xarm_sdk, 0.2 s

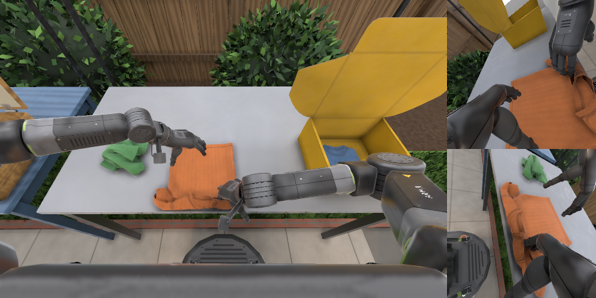R 248 -32 35, -18 -18 -97, 68 69 -26, 96, tips 15 -12 123, 21 106 124, 4 106 126, -13 107 122, -28 104 102. L 408 127 89, -3 5 -100, -45 89 6, 96, tips 15 12 123, 21 -106 124, 4 -106 125, -13 -107 122, -28 -102 104. Base. Head 0 54. Camera 72 1 631, 57 0 -82, 0 -100 0
right.set_servo_cartesian([248.0, -32.2, 35.2, -165.2, 0.2, 135.3])
right.set_gripper_position(850)
right.move_thumb(15.3, -12.2, 123.0)
right.move_index(21.0, 105.8, 124.2)
right.move_middle(3.8, 106.3, 125.7)
right.move_ring(-12.5, 106.6, 121.6)
right.move_little(-28.3, 104.3, 102.3)
left.set_servo_cartesian([407.5, 127.1, 88.9, 176.4, -0.2, -153.5])
left.set_gripper_position(850)
left.move_thumb(14.8, 12.2, 122.9)
left.move_index(21.2, -105.9, 123.8)
left.move_middle(4.0, -106.3, 125.5)
left.move_ring(-12.8, -106.6, 122.0)
left.move_little(-27.6, -101.7, 103.6)
base.move(0.0, 0.0, 0.0)
head.move(0.1, 54.4)

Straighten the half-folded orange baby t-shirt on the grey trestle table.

right.set_servo_cartesian([247.8, -32.2, 35.1, -165.2, 0.2, 135.3])
right.move_thumb(15.6, -12.2, 123.0)
right.move_index(21.0, 105.7, 124.4)
right.move_middle(3.9, 106.4, 125.7)
right.move_ring(-12.5, 106.8, 121.6)
right.move_little(-28.4, 104.5, 102.4)
left.set_servo_cartesian([441.5, 114.3, 80.9, 178.0, -0.4, -157.0])
left.move_thumb(14.8, 12.4, 123.3)
left.move_index(21.2, -106.1, 124.8)
left.move_middle(4.1, -106.0, 125.4)
left.move_little(-28.1, -104.3, 102.2)
base.move(0.1, 0.0, 0.0)
head.move(0.1, 54.3)
